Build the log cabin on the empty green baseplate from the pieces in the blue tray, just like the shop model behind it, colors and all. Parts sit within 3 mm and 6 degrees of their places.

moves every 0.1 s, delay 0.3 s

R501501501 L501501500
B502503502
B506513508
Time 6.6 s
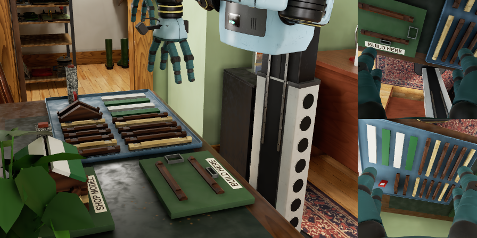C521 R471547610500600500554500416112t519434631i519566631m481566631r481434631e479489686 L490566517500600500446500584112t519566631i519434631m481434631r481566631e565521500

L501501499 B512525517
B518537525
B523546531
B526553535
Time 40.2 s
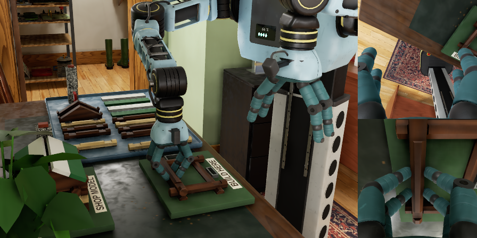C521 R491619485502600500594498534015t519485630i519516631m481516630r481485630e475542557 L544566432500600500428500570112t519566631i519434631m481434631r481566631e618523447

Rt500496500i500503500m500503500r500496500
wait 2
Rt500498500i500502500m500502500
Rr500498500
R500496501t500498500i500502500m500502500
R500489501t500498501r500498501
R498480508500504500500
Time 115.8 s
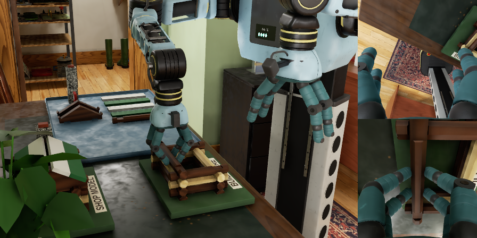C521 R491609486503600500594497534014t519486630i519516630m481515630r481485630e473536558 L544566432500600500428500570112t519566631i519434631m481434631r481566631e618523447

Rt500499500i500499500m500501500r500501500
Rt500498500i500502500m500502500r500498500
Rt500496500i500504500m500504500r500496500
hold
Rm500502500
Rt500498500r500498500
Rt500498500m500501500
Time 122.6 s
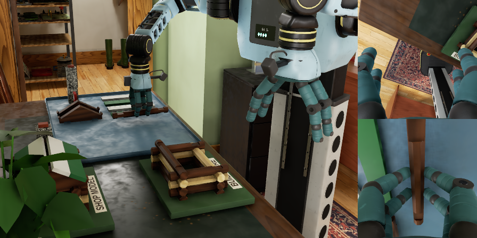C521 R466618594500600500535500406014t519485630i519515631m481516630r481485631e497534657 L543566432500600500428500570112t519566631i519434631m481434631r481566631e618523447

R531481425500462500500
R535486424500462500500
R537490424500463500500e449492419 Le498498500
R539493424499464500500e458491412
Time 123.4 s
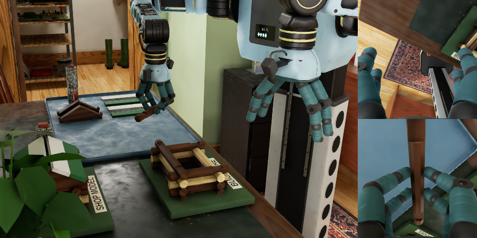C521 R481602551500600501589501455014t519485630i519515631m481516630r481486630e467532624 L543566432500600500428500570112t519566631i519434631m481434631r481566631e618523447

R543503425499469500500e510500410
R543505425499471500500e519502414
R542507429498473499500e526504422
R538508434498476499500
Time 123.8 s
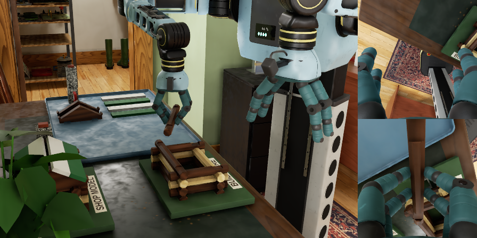C521 R494601527500600501600500490014t519485630i519515631m481516630r481486630e461531593 L543566432500600500428500570112t519566631i519434631m481434631r481566631e618522447

R531509446498481499500
R522509461498487500500
R514508477
R507506489
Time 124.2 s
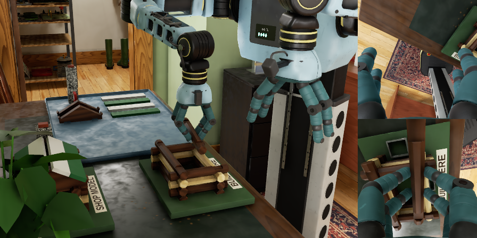C521 R507602503500600502598500521014t519485630i519515631m481516630r481486630e468532567 L544566432500600500428500570112t519566631i519434631m481434631r481566631e618523447

R502504496499499500500
hold
hold
hold
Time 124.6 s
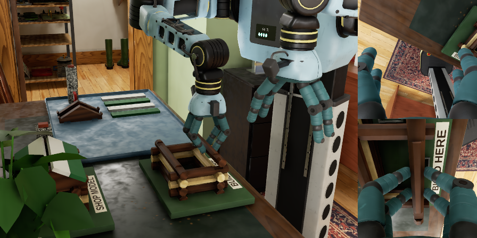C521 R513605493500600501595500532014t519485630i519515631m481516630r481486630e474535557 L544566432500600500428500570112t519566631i519434631m481434631r481566631e618523447

hold
hold
R500500502
R499500503i500479490m500480491
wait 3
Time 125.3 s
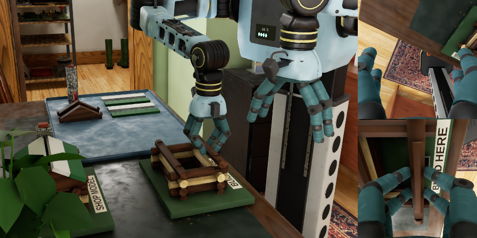C521 R513605492500600500595500533014t519485630i519515631m481516630r481486630e475535557 L544566432500600500428500570112t519566631i519434631m481434631r481566631e618523447

hold
R500503501500501498500
R500506502500501497500
R500509502
R500510502
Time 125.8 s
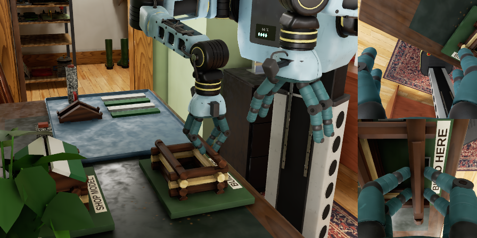C521 R512605493500600500595500532014t519485630i519515631m481516630r481486630e474535557 L544566432500600500428500570112t519566631i519434631m481434631r481566631e618523447

R500510501
R500508501
hold
hold
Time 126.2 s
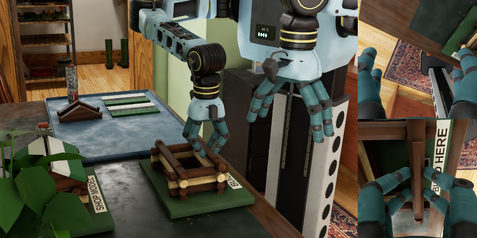C521 R512607493503600500595497532014t519485630i519515631m481516630r481486630e474536558 L544566432500600500428500570112t519566631i519434631m481434631r481566631e618523447

hold
hold
Rt500506498i500489496m500490496r500510496
Rt500501500i500501500m500501500r500501500
R500501501t500498500i500502500m500502500r500498500
Rt500496500i500504500m500504500r500496500
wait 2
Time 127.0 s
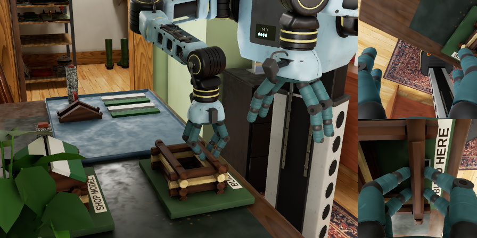C521 R512609493503600500595497532015t519484630i519516631m481516630r481485631e474537558 L544566432500600500428500570112t519566631i519434631m481434631r481566631e618523447

Rt500498500i500503500r500497500
Rm500501500r500497500
R500497502t500498500m500501500
R500489502
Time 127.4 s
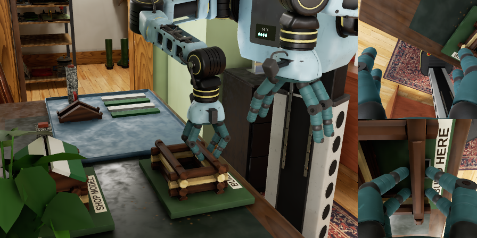C521 R512609493503600500595497532025t519480630i519521631m481520630r481480631e474537557 L544566432500600500428500570112t519566631i519434631m481434631r481566631e618523447

R494481507500503500500m500501500
R485476518500507500500
R472477532501513500500e478482535
R459483546501518500500e474483551
R450490555501523500500
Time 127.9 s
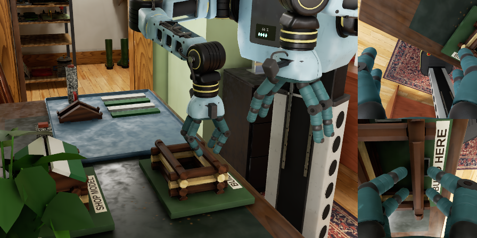C521 R512605494503600500595497530027t519478630i519522631m481521631r481478631e474536558 L544566432500600500428500570112t519566631i519434631m481434631r481566631e618523447

R445495560501526500500
R443499562501528501500
R443502562501529501500
R442504562502529501500e497497573
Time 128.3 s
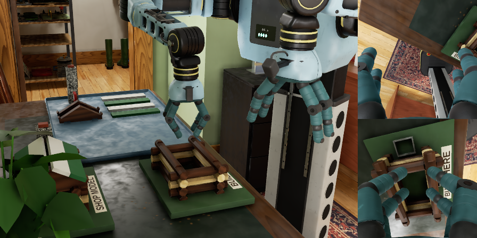C521 R499600507503600500599497511027t519478630i519522631m481522631r481478631e466532573 L544566432500600500428500570112t519566631i519434631m481434631r481566631e618523447

R442506562502529501500e502499572
R442507562502529501500e507500568
R442507562501529501500e512502565
R442508562501528501500e517502559
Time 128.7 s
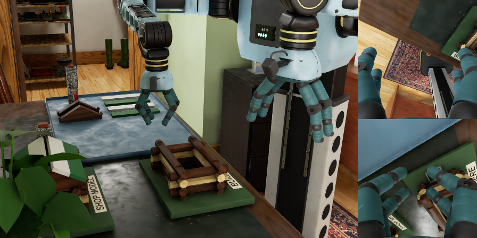C521 R480600527502600500598498479027t519478630i519522631m481522631r481478631e461531597 L544566432500600500428500570112t519566631i519434631m481434631r481566631e618523447

R442508562501528501500
R442509562501528501500
R442509562501528501500
R442510562501527501500
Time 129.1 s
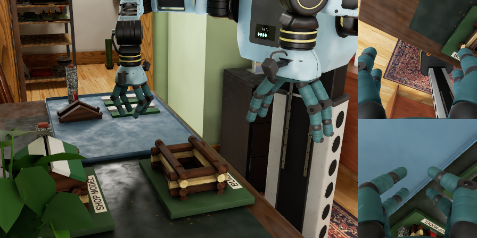C521 R461601546502600500587498450027t519478630i519522631m481522631r481478631e465532619 L543566432500600500428500570112t519566631i519434631m481434631r481566631e618523447

R443511562501527501500
R443512562501526501500
R444512562501525501500
R446512560501523501500
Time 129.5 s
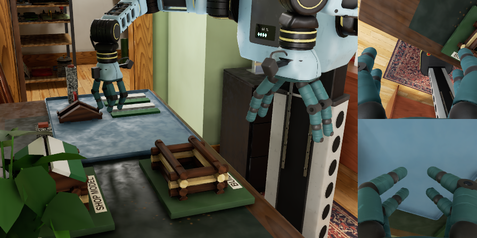C521 R443604565501600499567499426027t519478630i519522631m481522631r481478631e471533633 L543566432500600500428500570112t519566631i519434631m481434631r481566631e618523447

R451513556501521501500
R460513547501517501500
R472512534501512502500
R483510521501507502500
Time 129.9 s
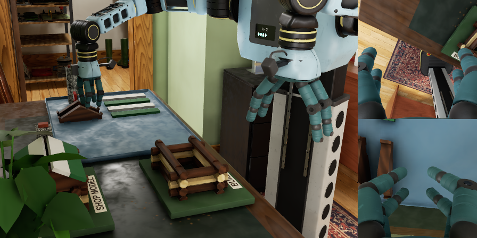C521 R425608584502600499545499411027t519478630i519522631m481522631r481478631e475533638 L543566432500600500428500570112t519566631i519434631m481434631r481566631e618523447

R492506511
hold
hold
hold
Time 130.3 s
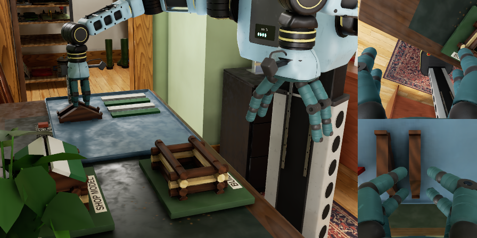C521 R416611595501600500533500406027t519478630i519522631m481522631r481478631e475534638 L543566432500600500428500570112t519566631i519434631m481434631r481566631e618523447

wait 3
R502500499
hold
R502500499
hold
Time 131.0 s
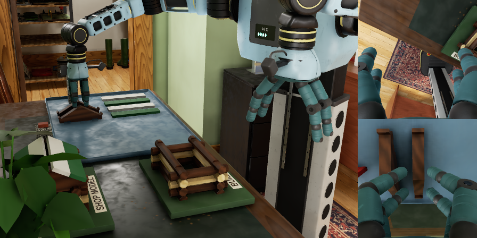C521 R415612596500600500532500405027t519478630i519522631m481522631r481478631e475534638 L543566432500600500428500570112t519566631i519434631m481434631r481566631e618523447

hold
R501505499
R501510499
R501516499
R501520500
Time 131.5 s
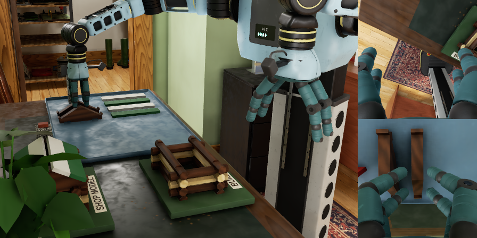C521 R415612596500600500532500405027t519478630i519522631m481522631r481478631e475534638 L543566432500600500428500570112t519566631i519434631m481434631r481566631e618523447

R501519500
R501516500
R501510500
hold
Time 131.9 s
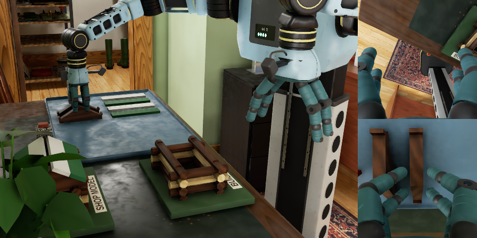C521 R415617595500600500532500405027t519478630i519522631m481522631r481478631e474535637 L543566432500600500428500570112t519566631i519434631m481434631r481566631e618523447

hold
hold
hold
Rt500504500i500495500m500496500r500504500
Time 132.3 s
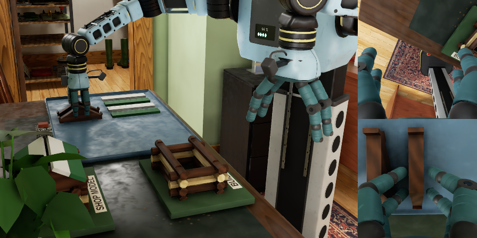C521 R415620595500600500532500405027t519478630i519522631m481522631r481478631e473535636 L543566432500600500428500570112t519566631i519434631m481434631r481566631e618523447

hold
Rr500504500
Rt500504500i500495500m500496500r500504500
Rr500504500
Rt500499500i500499500m500501500r500501500
Rt500506498i500488495m500489496r500511496
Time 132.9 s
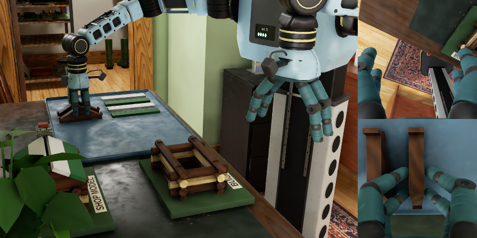C521 R415620595500600500532500405020t519482630i519518631m481518631r481482631e473535636 L543566432500600500428500570112t519566631i519434631m481434631r481566631e618523447

Rt500514494i500478489m500478490r500522490
R501496500t500518492i500473486m500474487r500526487
R501488500t500516493i500475487m500476488
R505478495
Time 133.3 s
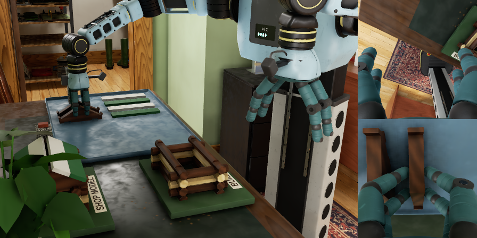C521 R415620595500600500532500405017t519483631i519516631m481517630r481484631e473535636 L543566432500600500428500570112t519566631i519434631m481434631r481566631e618523447

R511469487i500476488r500524488
R522466473
R534469457
R543475445
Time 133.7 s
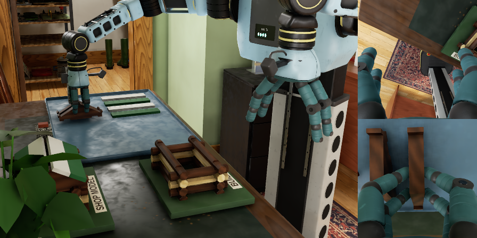C521 R416617595500600500532500405014t519484630i519514630m481515630r481485630e474535637 L543566432500600500428500570112t519566631i519434631m481434631r481566631e618523447

R548481438
R551485435499499499500
R552487434
R552489433
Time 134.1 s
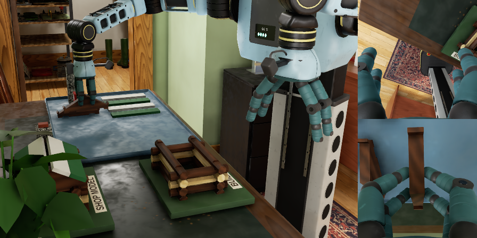C521 R424607584499600500532501405014t519485630i519514630m481515630r481485630e475533638 L543566432500600500428500570112t519566631i519434631m481434631r481566631e618523447

R552490433e479498462
R552490433e479497454
R552491434e480496449
R552491434
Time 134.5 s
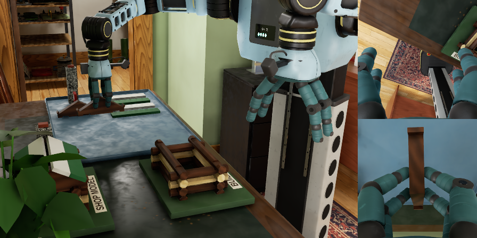C521 R440602563500600500533500406014t519485630i519514630m481515630r481485630e470534632 L543566432500600500428500570112t519566631i519434631m481434631r481566631e618523447

R552492434
R552493434
R552494434
R552495434e500497429
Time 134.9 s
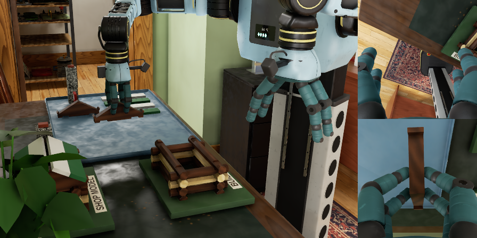C521 R456599541500600500533500406014t519485630i519514630m481515630r481485630e464533616 L543566432500600500428500570112t519566631i519434631m481434631r481566631e618523447

R553495434
R553496434
R552497434
R552499434
